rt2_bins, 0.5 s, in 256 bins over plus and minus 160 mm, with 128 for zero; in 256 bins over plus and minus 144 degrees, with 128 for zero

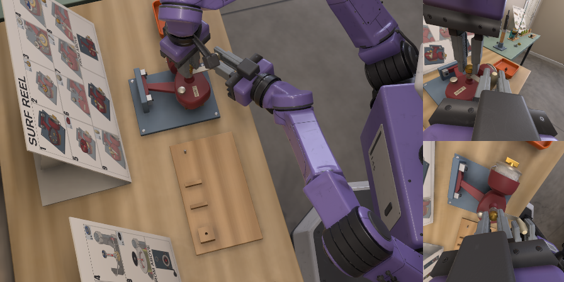R 512 -255 121, 0 0 -100, -73 -69 0, 17. L 453 -270 122, 67 -72 -17, -73 -68 0, 16. Base. Camera 491 477 1321, -1 -42 -91, -100 8 -3

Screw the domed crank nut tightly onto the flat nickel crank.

0 128 128 128 128 128 77 255 128 128 128 128 128 128 255 128 128 128
